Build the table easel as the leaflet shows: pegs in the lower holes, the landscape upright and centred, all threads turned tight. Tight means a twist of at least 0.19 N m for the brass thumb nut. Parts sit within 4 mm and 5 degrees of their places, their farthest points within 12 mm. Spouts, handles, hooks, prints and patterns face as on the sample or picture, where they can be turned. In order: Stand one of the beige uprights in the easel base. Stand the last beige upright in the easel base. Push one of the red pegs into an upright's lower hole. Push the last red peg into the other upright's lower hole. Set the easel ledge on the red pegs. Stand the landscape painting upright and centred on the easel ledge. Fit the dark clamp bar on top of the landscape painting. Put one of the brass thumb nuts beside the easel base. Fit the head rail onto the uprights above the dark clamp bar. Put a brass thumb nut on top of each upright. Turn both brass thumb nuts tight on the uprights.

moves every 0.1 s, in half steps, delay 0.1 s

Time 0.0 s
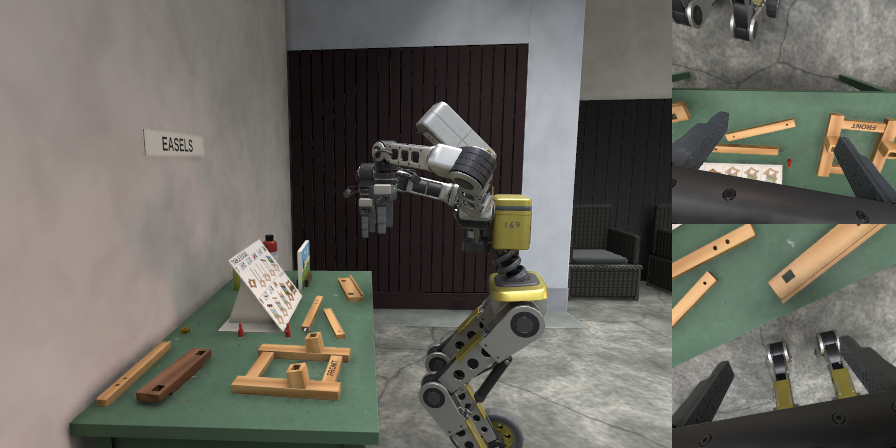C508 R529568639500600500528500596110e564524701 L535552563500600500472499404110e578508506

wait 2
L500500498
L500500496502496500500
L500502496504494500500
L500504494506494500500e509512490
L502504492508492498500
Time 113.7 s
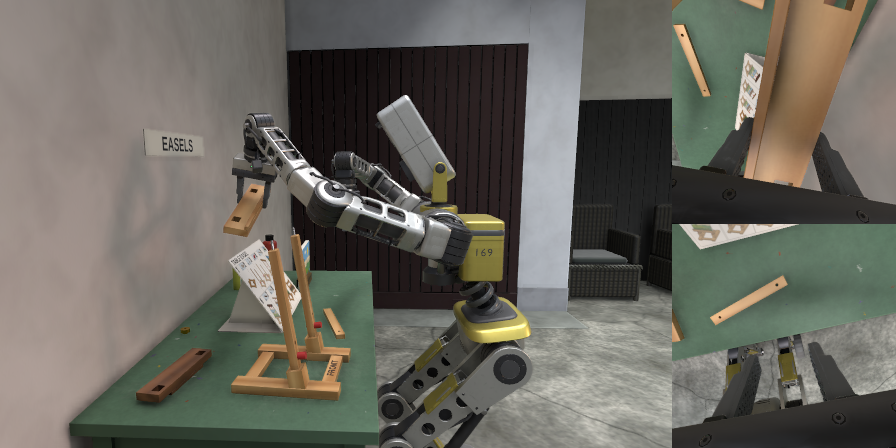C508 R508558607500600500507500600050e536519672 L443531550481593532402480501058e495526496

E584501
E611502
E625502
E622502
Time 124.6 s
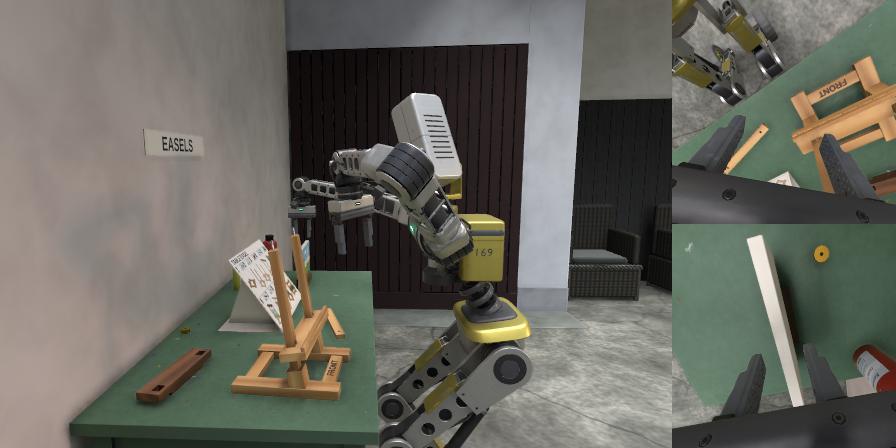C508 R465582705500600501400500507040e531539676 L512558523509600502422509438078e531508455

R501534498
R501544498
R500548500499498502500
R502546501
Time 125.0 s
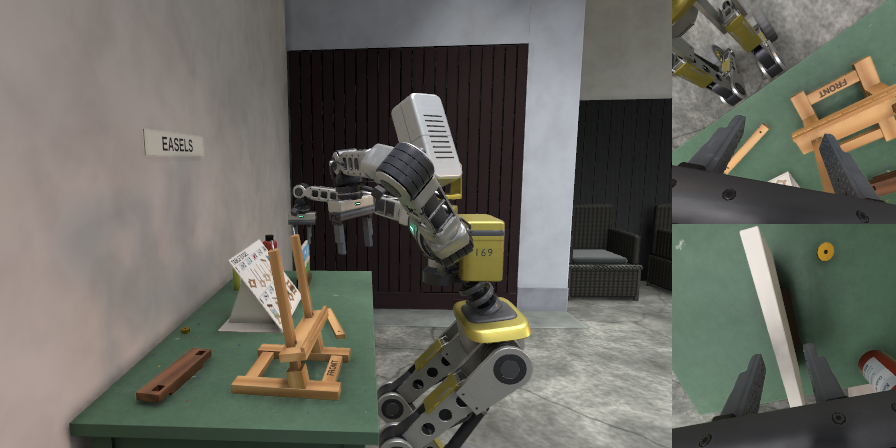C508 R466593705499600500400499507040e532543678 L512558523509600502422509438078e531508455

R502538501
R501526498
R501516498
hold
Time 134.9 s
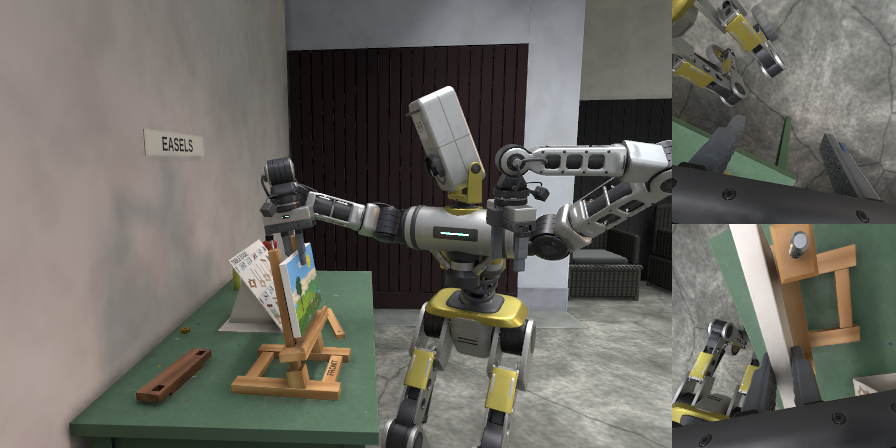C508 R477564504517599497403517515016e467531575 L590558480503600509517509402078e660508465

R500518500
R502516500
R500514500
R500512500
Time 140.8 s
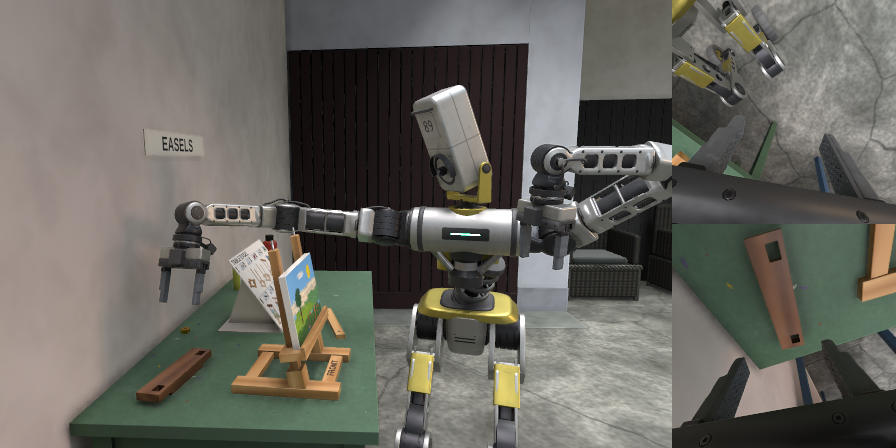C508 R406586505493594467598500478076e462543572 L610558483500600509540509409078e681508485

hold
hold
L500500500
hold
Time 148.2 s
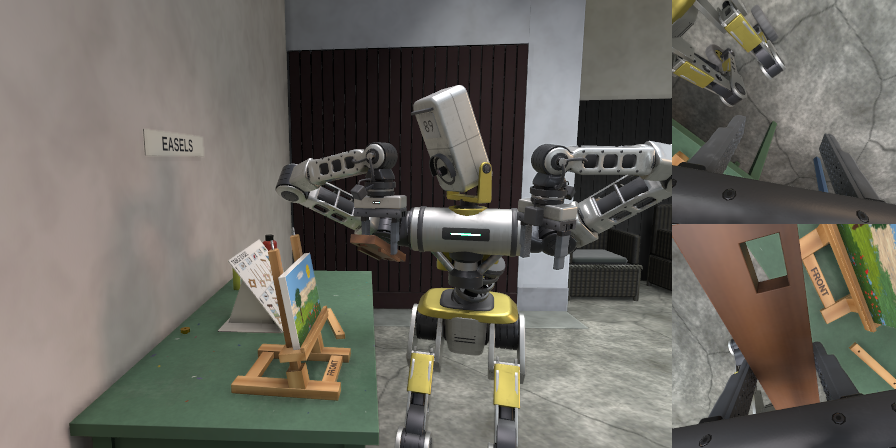C508 R526557501500600500407500537055e472518547 L609558483500600509540509409078e681508484

R508508503
R502502501500498500500
hold
hold
R500494500 L500496500
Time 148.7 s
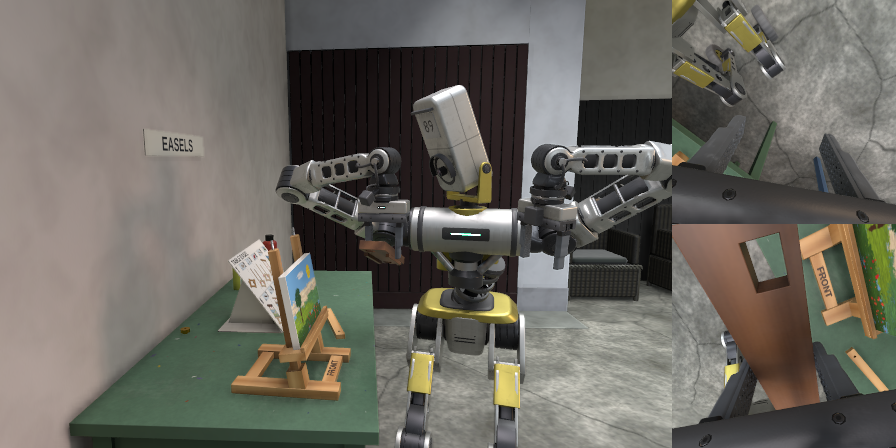C508 R527558502500600500406500533055e472518546 L609558483500600509540509409078e681508484

R500484500e500484500 L500486500e500486500
R500470500e500468500 L500472500e500470500
R500458500e500458500 L500460500e500460500
R500448500e502456501 L500450500e499456502
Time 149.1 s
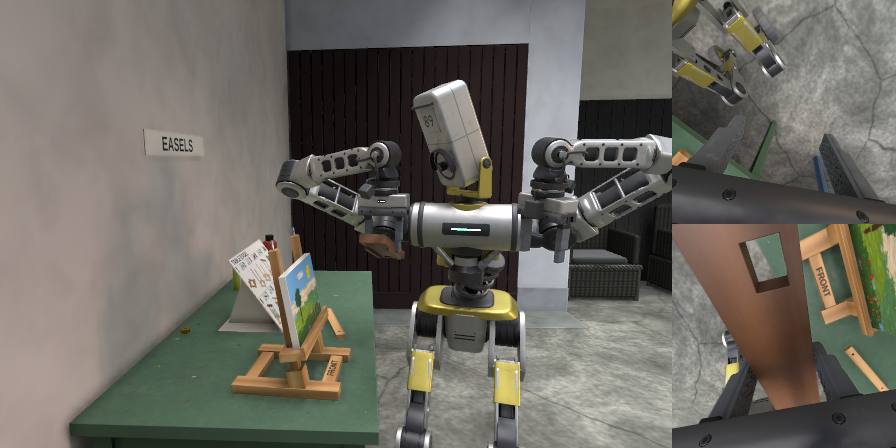C508 R527552502500600500406500533055e472512546 L609552483500600509540509409078e681502484

R500448500e502456501 L500450500e499458502
R500456500e500458500 L500456500e500460500
R500458500e500458500 L500458500e500460500
R500458500e500460500 L500460500e500460500
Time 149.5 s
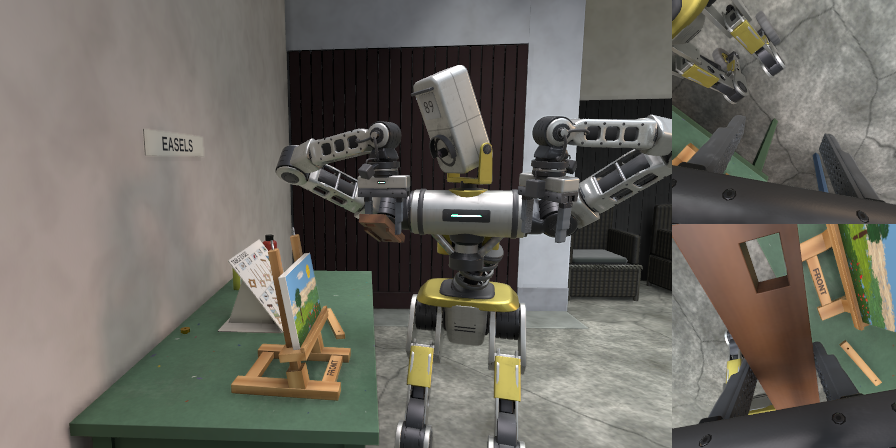C508 R527542501500600500406500533055e473503547 L609542483500600510540509409078e681493484

R500460500e500460500 L499464502e500460500
R500462500e500460500 L500464500e500460500
R500460500e500460500 L500462500e500460500
R500458500e500460500 L500460500e500460500
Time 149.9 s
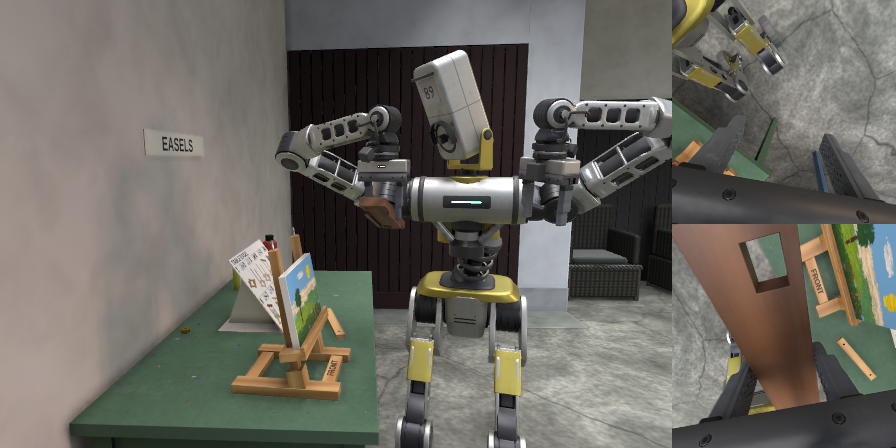C508 R527533501500600500406500533055e473494547 L609534483500600510540509409078e681484484

R500464500e498462499 L500466500e501462498
R500478500e498470499 L500478500e501470498
hold
hold
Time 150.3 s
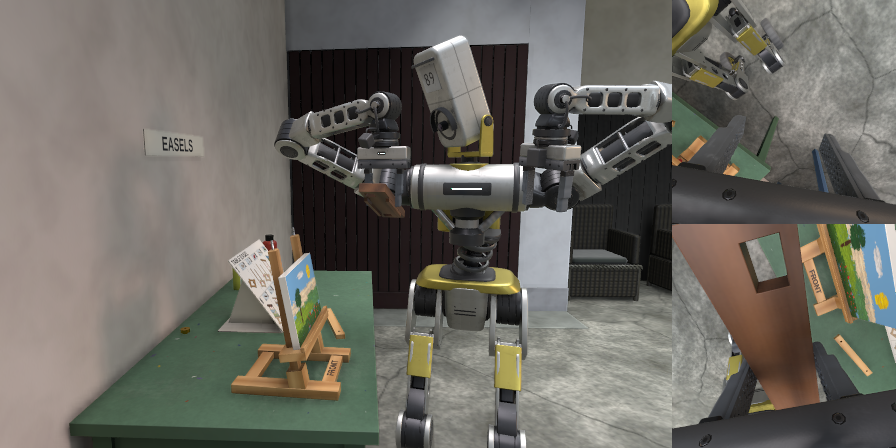C508 R527529501500600500406500533055e472488546 L609529483500600509540509409078e681478484

hold
hold
hold
B500500497
B500500485
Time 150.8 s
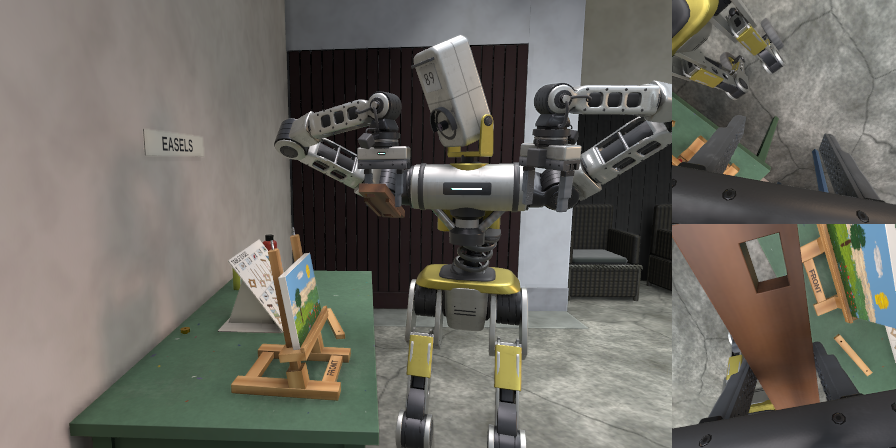C508 R527529502500600500406500533055e472488547 L609529483500600510540509409078e681478484

B500500467
B500500452
R498498501 B500500443
R500498502 B500500442
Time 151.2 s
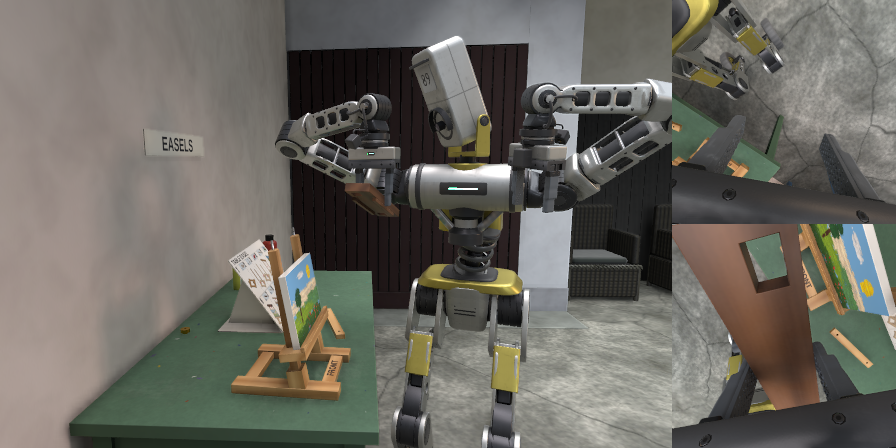C508 R519529511500600500411500546055e471488563 L599529481502600509527509404078e670478473

L500500500 B500500449
B500500463
B500500481
L502500500
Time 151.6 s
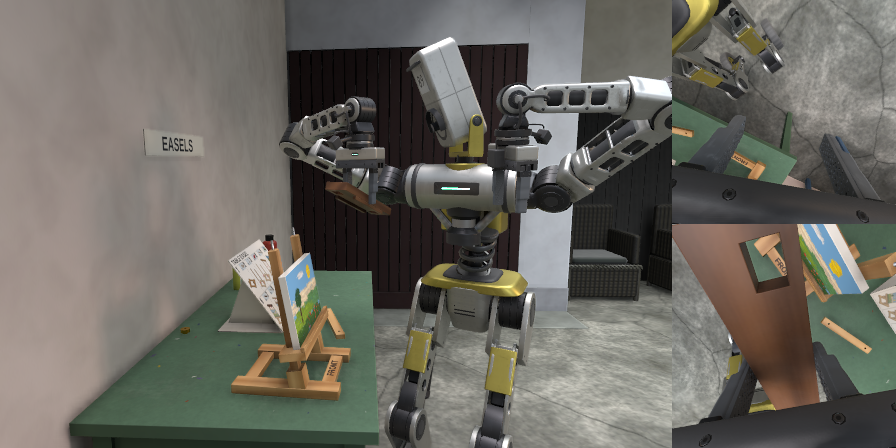C508 R514529520500600500417500556055e473488577 L589529481503600509516509402078e659478465

R502498498
hold
hold
hold
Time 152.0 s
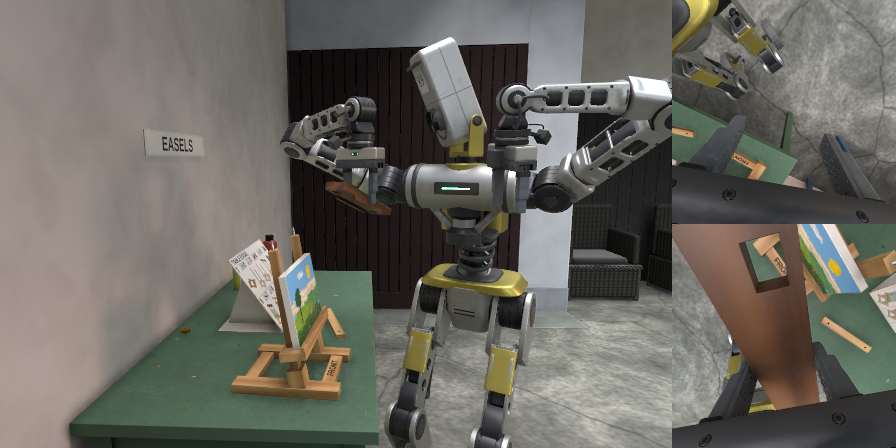C508 R514529520500600500417500555055e473488577 L590529481503600509516509402078e659478465

R492500497500498498500
R480500495502494496500
R463502489507488490500
R447504484509482487500
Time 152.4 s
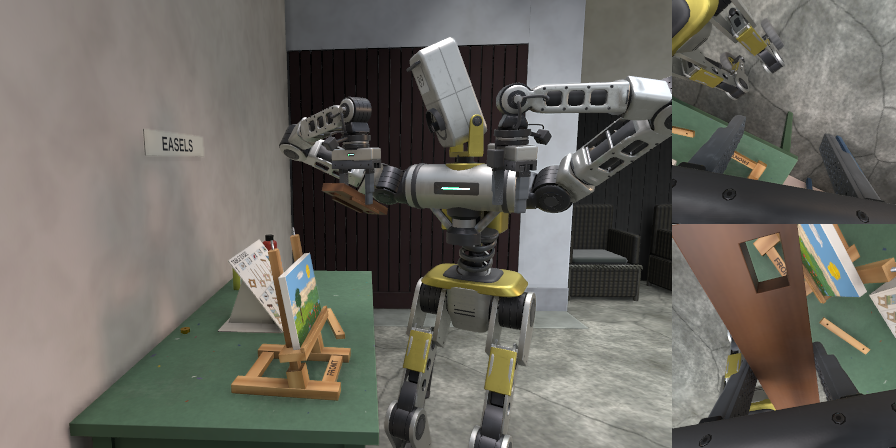C508 R510529518504600503414502551055e471491577 L590529481503600509516509402078e659478465

R429506479511478485500
R417508478515474483500
R413510476517470481500e498510474
R414514474517470483500e508488467
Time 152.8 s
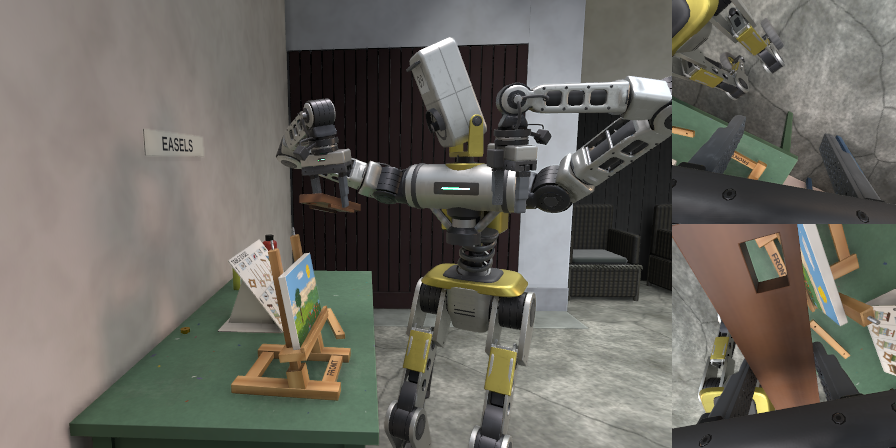C508 R493531514516598515407510534055e470496573 L590529481503600509516509402078e659478465

R414520474515474487500e515478461
R418526474513478489500e517478455
R427526477511482491500e515488455
R443524482506486494500e509502459
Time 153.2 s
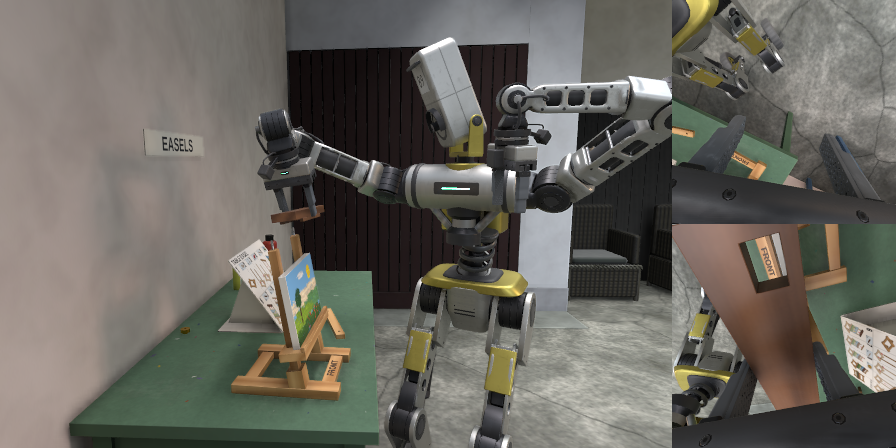C508 R475537508522593528403517520055e473492564 L590529481503600509516509402078e659478465

R463520487504490498500e506508472
R478514492
R490504495
hold
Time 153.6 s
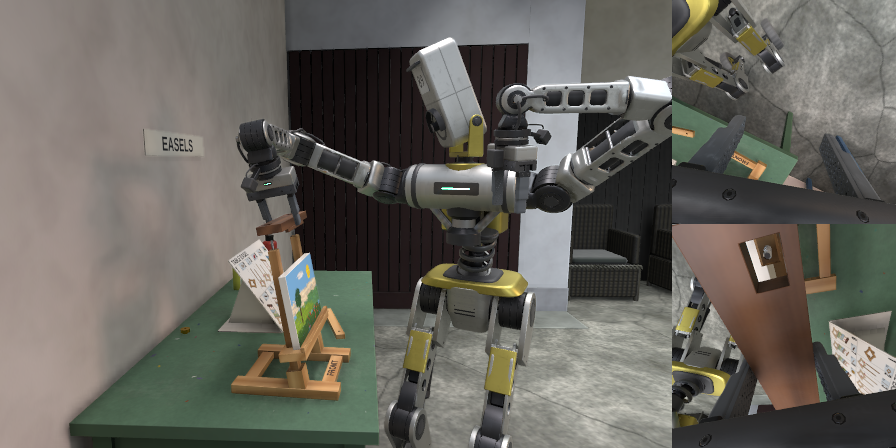C508 R469540506522593531403518516055e473494560 L590529481503600509516509402078e659478465

hold
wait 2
R500502500
R502506500
R504512502
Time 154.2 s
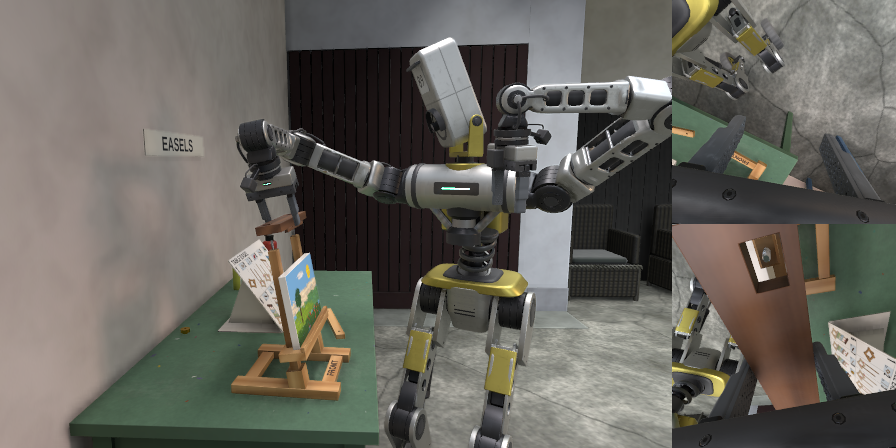C508 R469540506521593531403517516055e473494560 L590529481503600509516509402078e659478465

R506518502
R506522502
R508524503
R508522501
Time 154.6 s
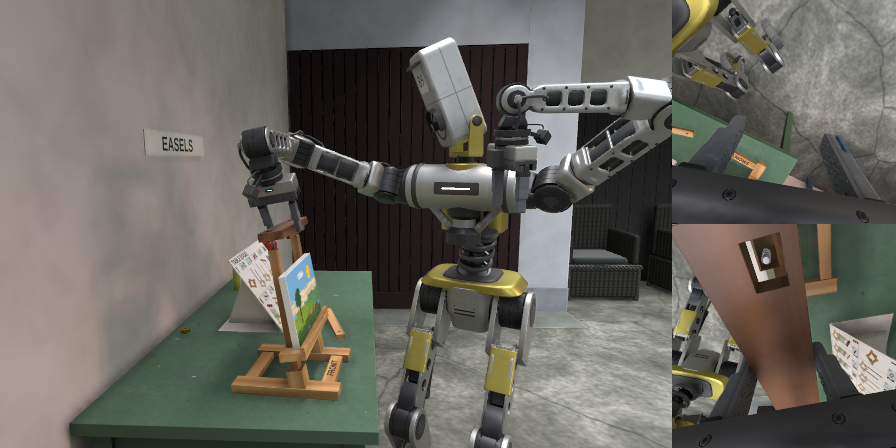C508 R471545507521593531403517516055e472496561 L590529481503600509516509402078e659478465

R506520500
R504518500
R502518500
R502518500
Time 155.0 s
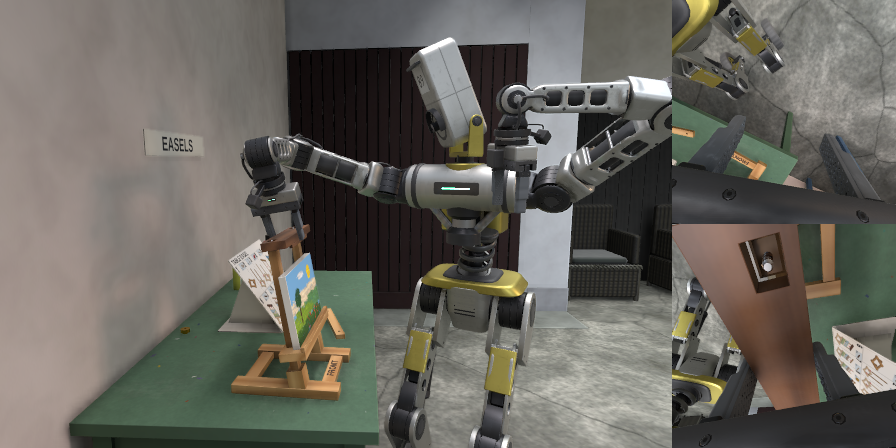C508 R472550507522593531403517516055e471498561 L590529481503600509516509402078e659478465

R502518498
R504520498
R504522498e500502496
R504522498
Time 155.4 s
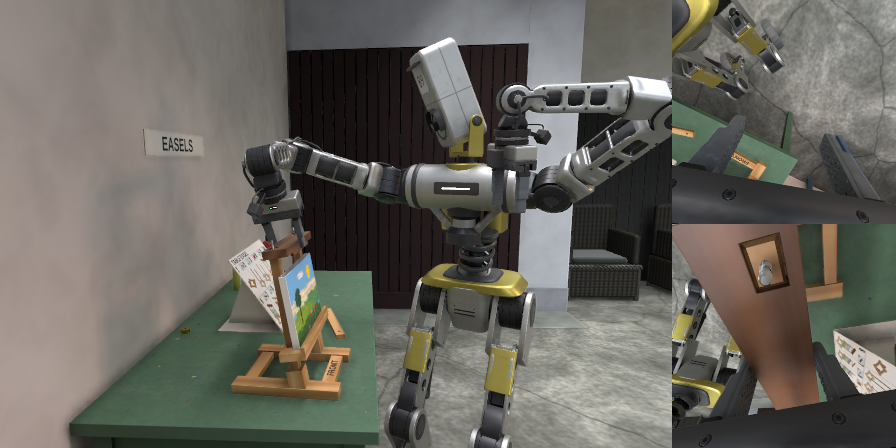C508 R472554507521593531403517516055e471499561 L590529481503600509516509402078e659478465

R504520498
R502522498
R502522496
R502520496
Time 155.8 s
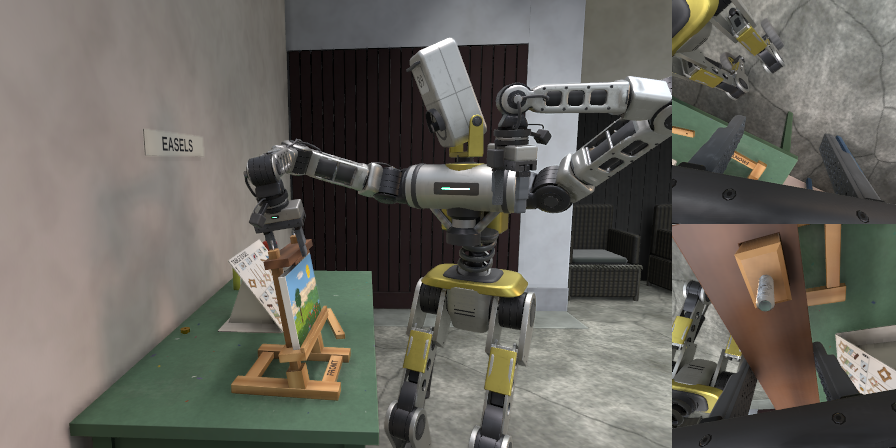C508 R473560506522593531403517516055e470501560 L590529481503600509516509402078e659478465

R502516498
R502512498
R500506498
hold
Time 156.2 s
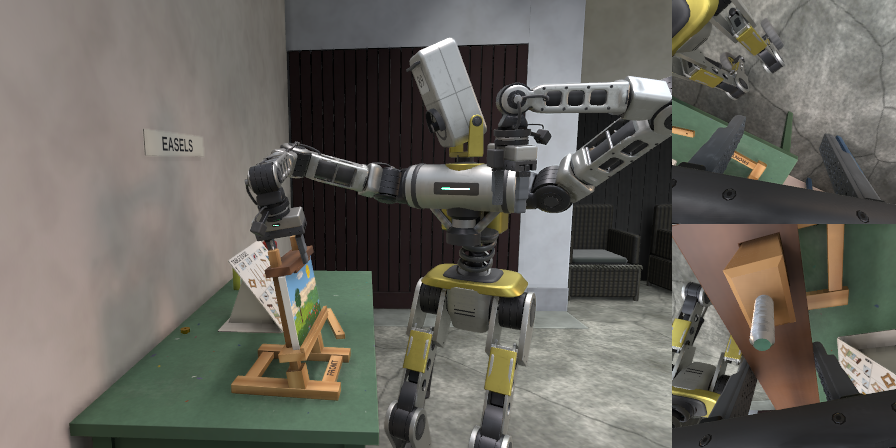C508 R474563506522592531403517516055e470502560 L590529481503600509516509402078e659478465

hold
R500504500500500500520
hold
hold
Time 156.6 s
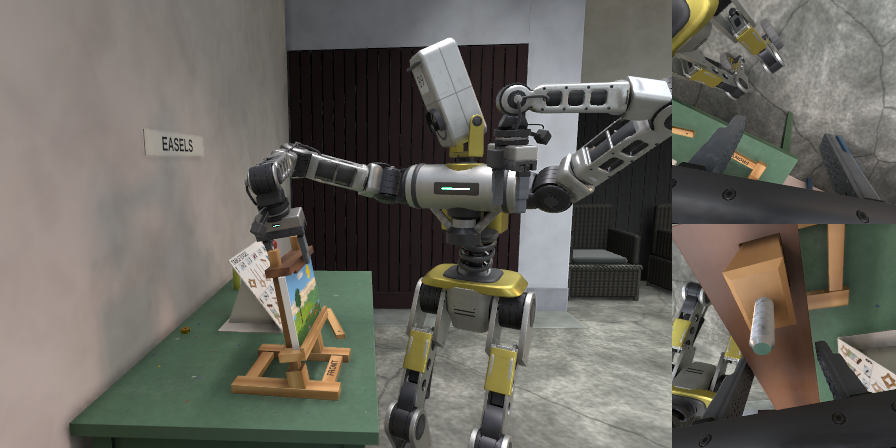C508 R474563506522592531403518516075e470503560 L590529481503600509516509402078e659478465

R500500500
R500498500
R498490500
R498478502
R504458504498502500500
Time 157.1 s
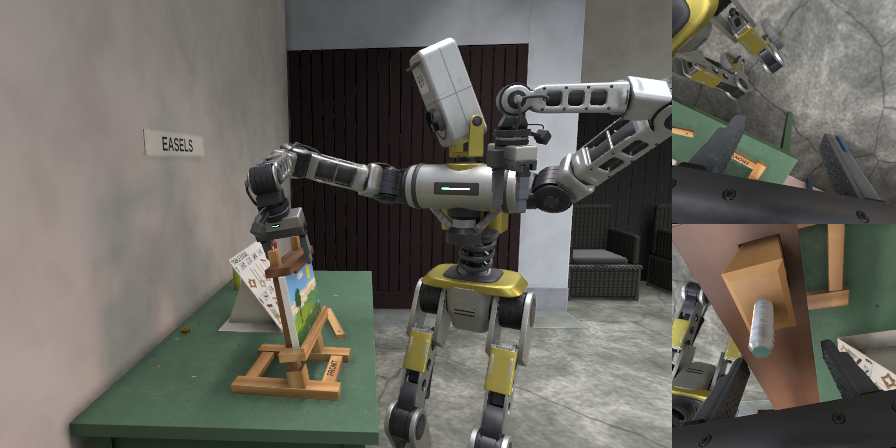C508 R473562506522592531403518516075e470502560 L590529481503600509516509402078e659478465

R512440507498504498500e503476516
R529426516494510494500e502468530
R544422525493514491500
R553428538489518489500
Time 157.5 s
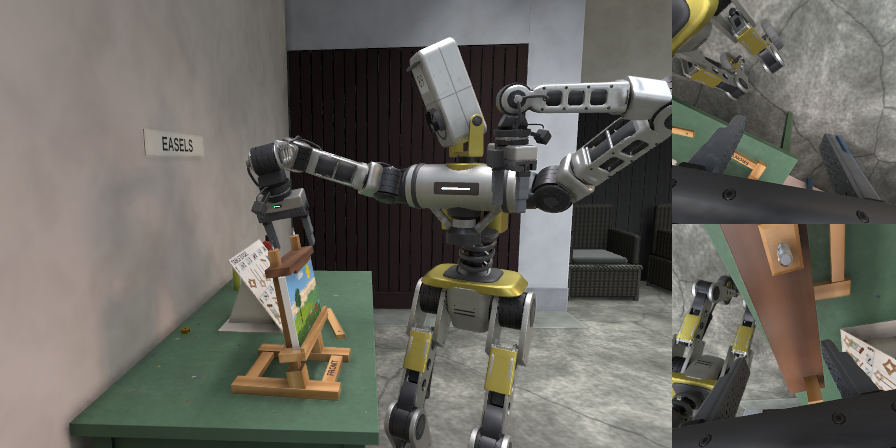C508 R478548509526593527404521520075e471496567 L590529481503600509516509402078e659478465

R557438548485520489500
R552452562483520491500
R541468575480518495473
R520490586480516499500e502542618
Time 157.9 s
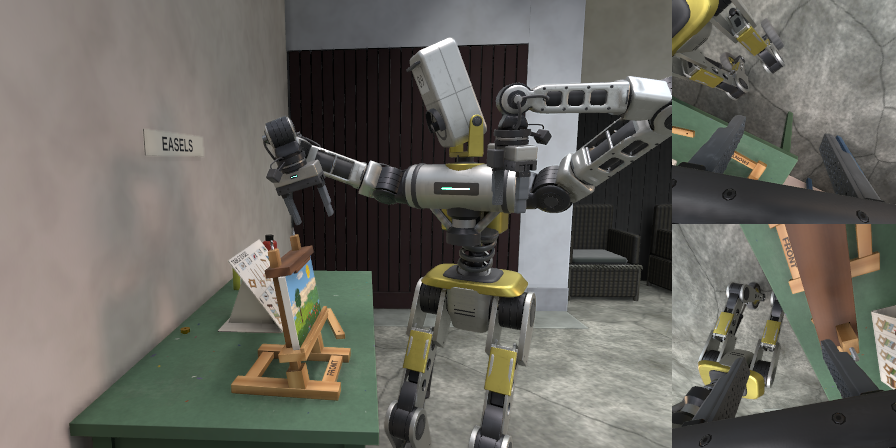C508 R489536520534593511409530530075e469498589 L590529481503600509516509402078e659478465

R502508590480512501500e510558619
R484524591486508501500
R468534590490504503500
R454538587494498506500
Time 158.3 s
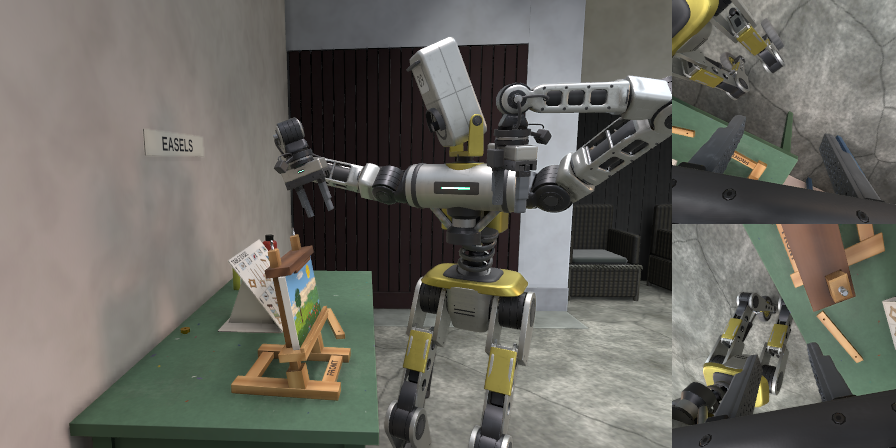C508 R488538540534594496412533534048e472513612 L590529481503600509516509402078e659478465

R448538581500496506500
R458530559504496504500
R469520536504496504500
R476514526504496502500
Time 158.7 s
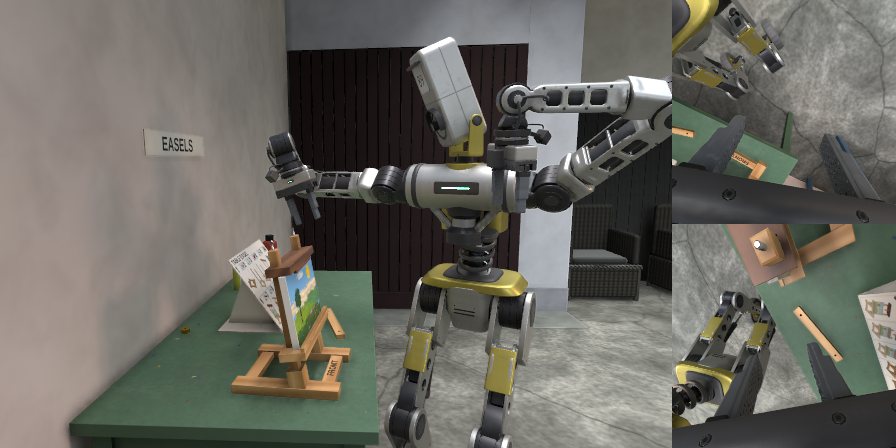C508 R479545555531595495410531531048e477523622 L590529481503600509516509402078e659478465

R478514525504496502500
R476514524504496502500e507498513 Le500502500
R476512524504496502500e507490517
R472512528506496502500e509486513 Le502500500
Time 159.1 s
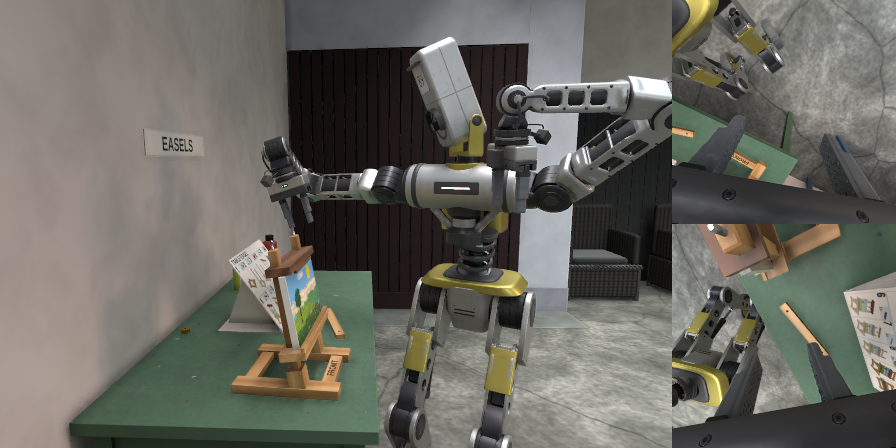C508 R474548560529596498409529529048e479524624 L590529481503600509516509402078e659478465

R468514530508494503500e509482513 Le498500500
R464516532508492503500e508484507
R464516532508492503500e505482508 Le500498500
R462514531510492503500e506478506 Le500502500
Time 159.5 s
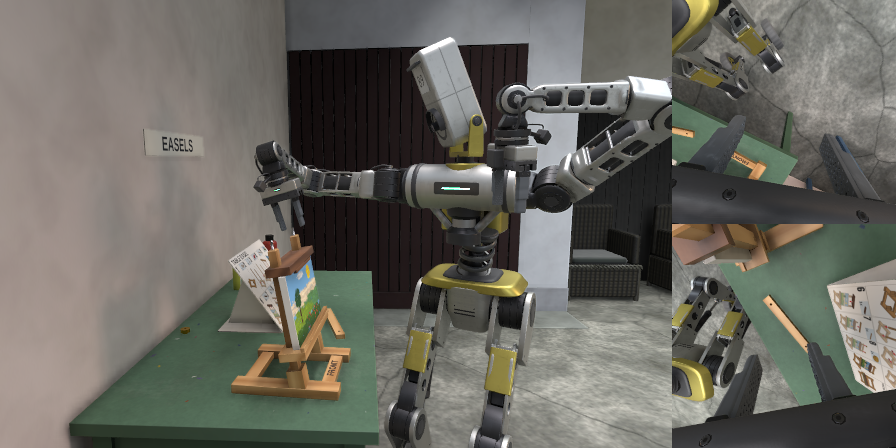C508 R467551567528596505407526526048e481520627 L590529481503600509516509402078e659478465

R460514531512492503500e502476498
R458512531514492503500e498478494
R458512533514490503500e499474492
R458510533514490503500e495474488
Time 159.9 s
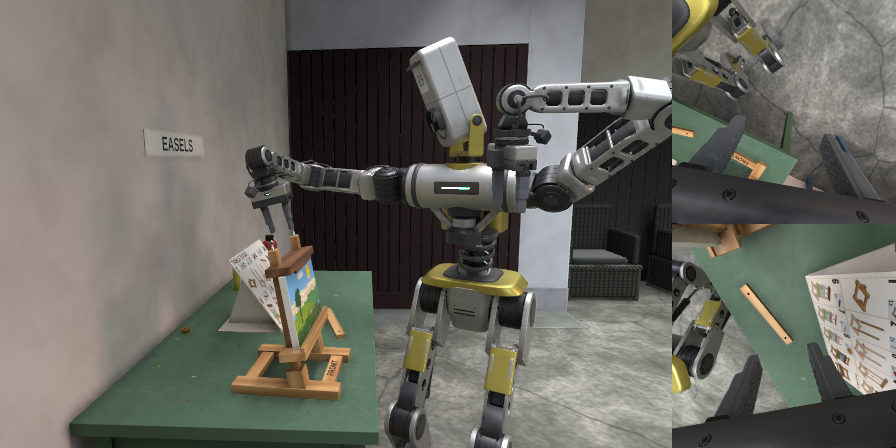C508 R457554575525595516405521521048e481515626 L590529481503600509516509402078e659478465

R456508531516490501500e493478485
R456508531516490501500e491478483
R462508523514492501500e491482483
R473504516510494503500e493484485
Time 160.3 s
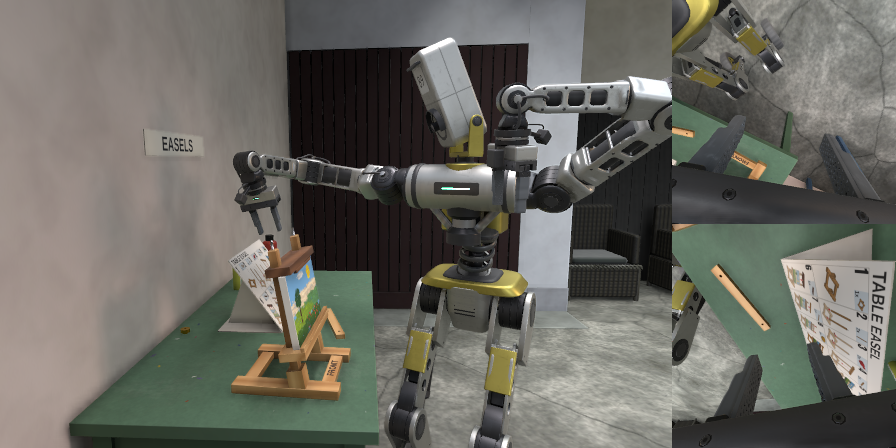C508 R448555580523593527403519517048e479510622 L590529481503600509516509402078e659478465

R485502509506496502500e497490492
R494500504e498500498
Re500500500
hold
